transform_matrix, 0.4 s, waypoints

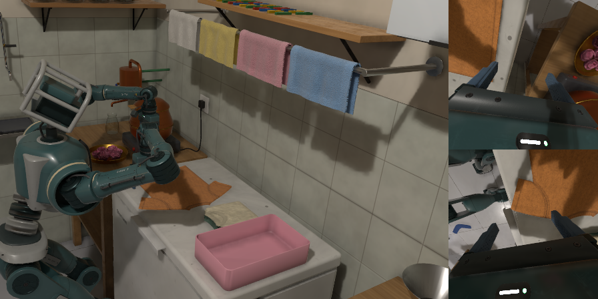R 341 -128 109, 0 -1 -100, 100 2 0, 110. L 493 228 135, 0 0 -100, -10 100 0, 100. Base. Camera -292 -1583 927, 51 77 -39, 85 -52 8
right matrix: -0.017 1.000 0.003 0.341 1.000 0.017 -0.012 -0.128 -0.012 0.003 -1.000 0.109; gripper: 0.110
left matrix: -0.995 -0.098 0.000 0.493 -0.098 0.995 0.001 0.228 0.000 0.001 -1.000 0.135; gripper: 0.100
base: 0.000 0.000 0.000

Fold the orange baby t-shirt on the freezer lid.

right matrix: -0.017 1.000 0.004 0.345 1.000 0.017 -0.013 -0.120 -0.013 0.003 -1.000 0.099; gripper: 0.090
left matrix: -0.915 -0.404 0.001 0.474 -0.404 0.915 0.003 0.207 -0.002 0.002 -1.000 0.119; gripper: 0.090
